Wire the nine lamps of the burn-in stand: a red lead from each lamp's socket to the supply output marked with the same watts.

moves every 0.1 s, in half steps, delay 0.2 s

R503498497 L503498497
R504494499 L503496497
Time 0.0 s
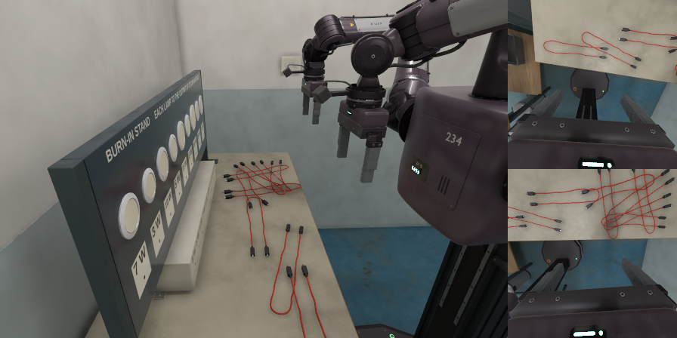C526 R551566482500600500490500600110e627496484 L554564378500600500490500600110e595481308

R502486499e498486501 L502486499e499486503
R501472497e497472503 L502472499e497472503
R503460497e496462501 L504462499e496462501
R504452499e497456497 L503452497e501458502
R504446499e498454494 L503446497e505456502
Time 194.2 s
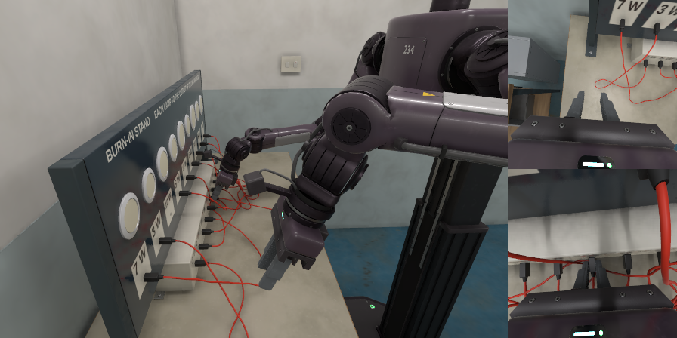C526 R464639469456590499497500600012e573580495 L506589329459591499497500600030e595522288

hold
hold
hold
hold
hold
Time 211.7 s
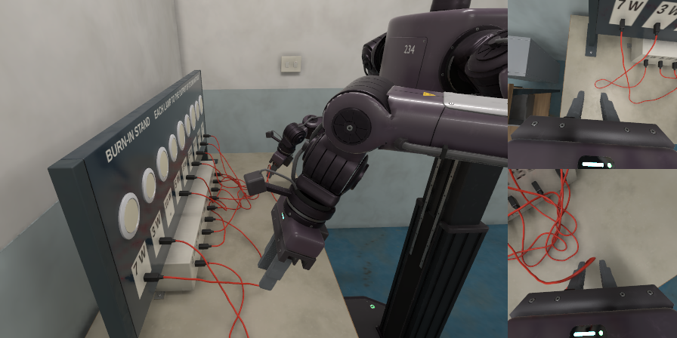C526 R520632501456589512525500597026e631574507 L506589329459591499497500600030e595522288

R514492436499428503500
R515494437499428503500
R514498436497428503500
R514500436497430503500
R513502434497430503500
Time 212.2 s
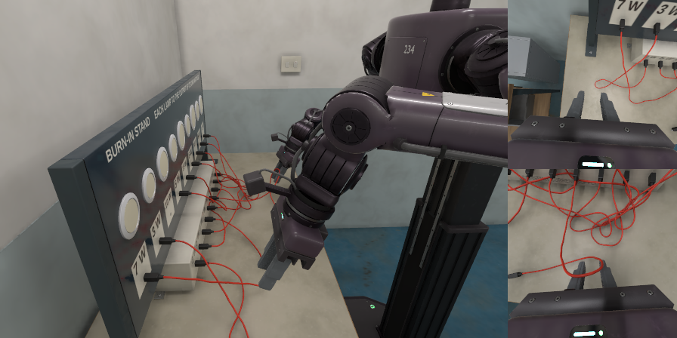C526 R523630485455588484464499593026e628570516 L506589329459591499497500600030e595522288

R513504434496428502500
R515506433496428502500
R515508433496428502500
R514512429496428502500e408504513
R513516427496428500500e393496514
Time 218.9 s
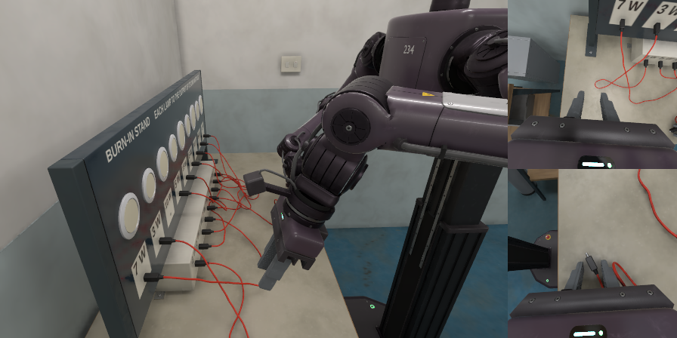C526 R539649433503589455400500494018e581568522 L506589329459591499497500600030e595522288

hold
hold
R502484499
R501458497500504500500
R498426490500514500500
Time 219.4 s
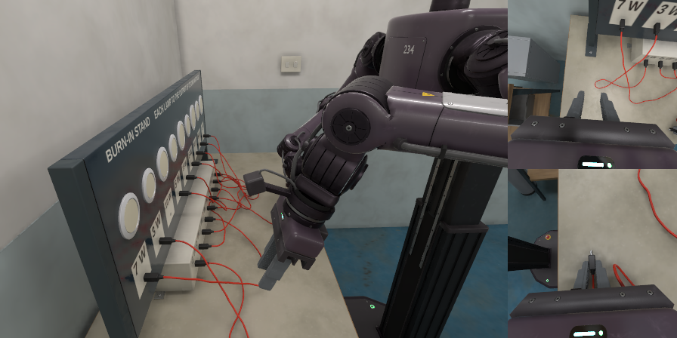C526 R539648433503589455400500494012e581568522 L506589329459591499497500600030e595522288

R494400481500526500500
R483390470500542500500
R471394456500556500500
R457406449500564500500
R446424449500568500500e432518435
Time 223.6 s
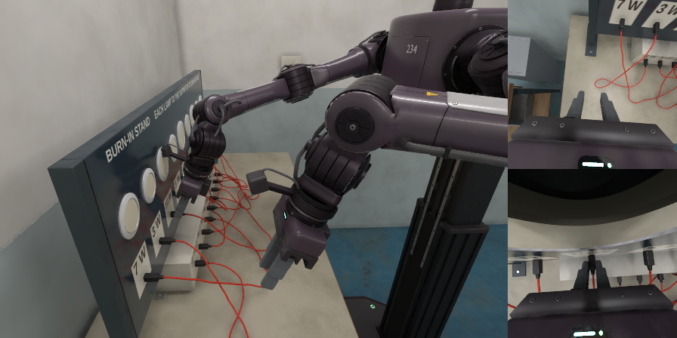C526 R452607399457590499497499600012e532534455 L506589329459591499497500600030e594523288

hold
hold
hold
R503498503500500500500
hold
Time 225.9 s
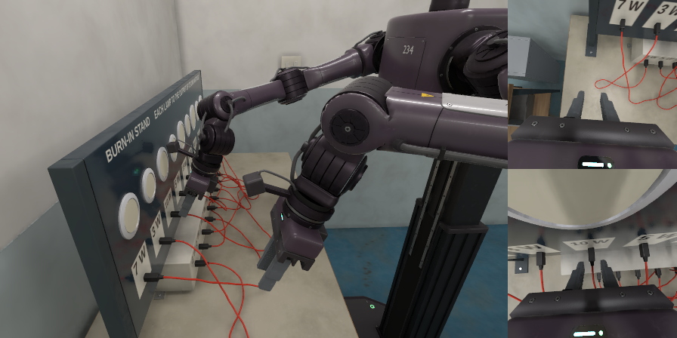C526 R462602401455589499497500600030e530537466 L506589329459591499497500600030e595522288

R590468575500500504500e505506594
R584478597500502506500e504476607
R575486612500502504500e510460617
R567494619501500502500e520448620
R561498624502500504500e531434621
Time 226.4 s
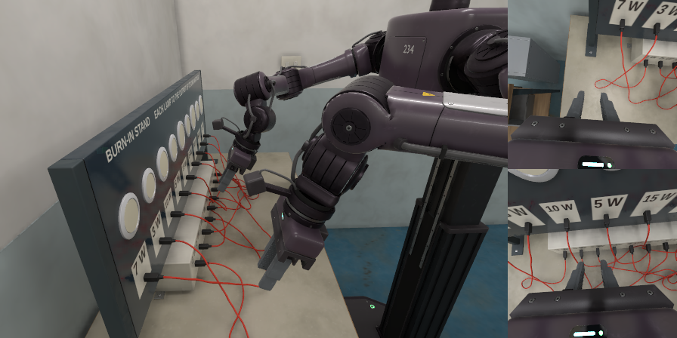C526 R483596421450587498497501600030e533536495 L506589329459591499497500600030e595522288

R555500626e550444620
R550504629501500502500e576470618
R547506628e597486618
R543506627499500503500e620490610
R541506628
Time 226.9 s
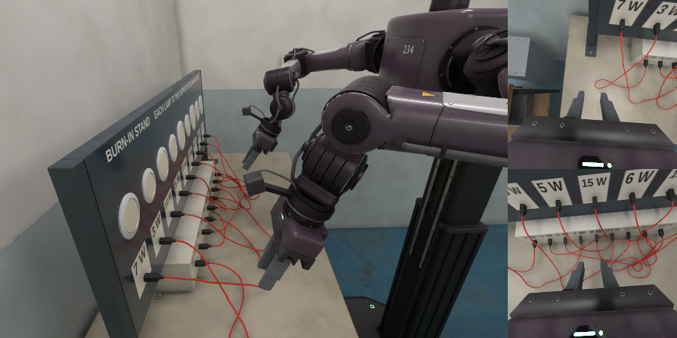C526 R497596455447585499497500600030e550524528 L506589329459591499497500600030e595522288

R539506629
R537506625501502502500
R535506615
R529506601
R523504579
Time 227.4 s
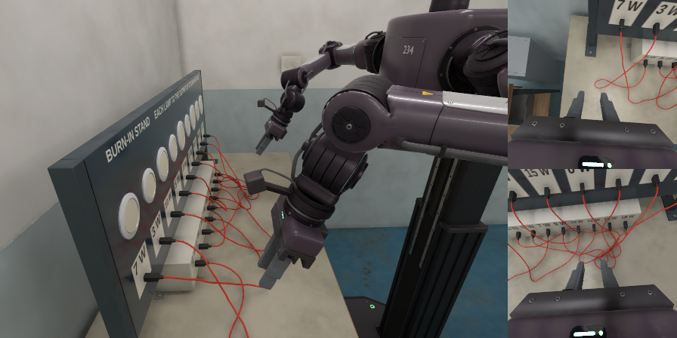C526 R507598489446584499498500600030e589517549 L506589329459591499497500600030e595522288

R516502558
R511502537
R508500518
hold
R503498501
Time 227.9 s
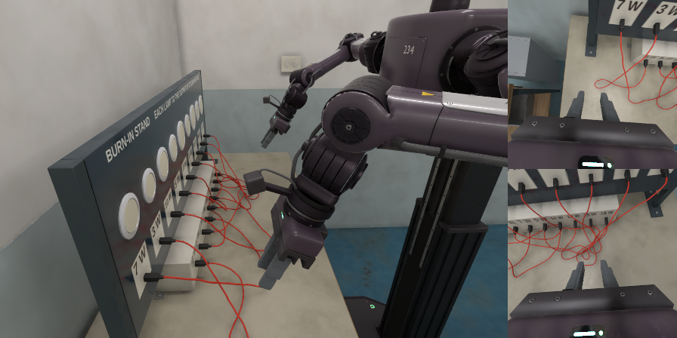C526 R511599504446584499498500600030e604512550 L506589329459591499497500600030e595522288

hold
R503500501
hold
hold
hold
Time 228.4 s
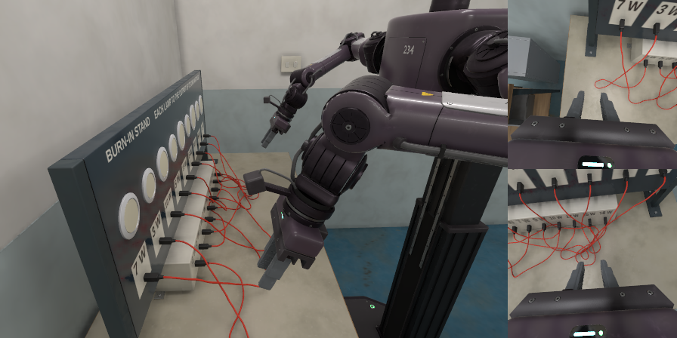C526 R511599504446584499498500600030e604512550 L506589329459591499497500600030e595522288

hold
hold
hold
hold
hold
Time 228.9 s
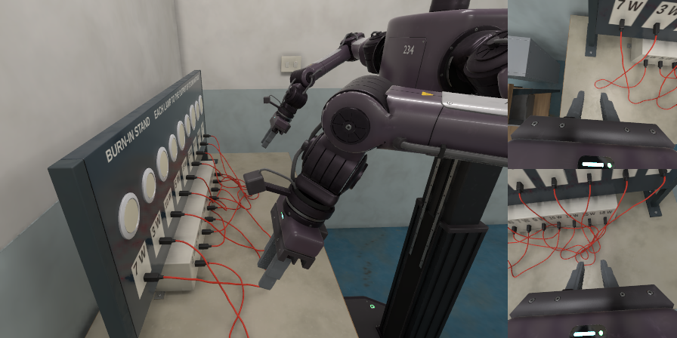C526 R511599504446584499498500600030e604512550 L506589329459591499497500600030e595522288

done
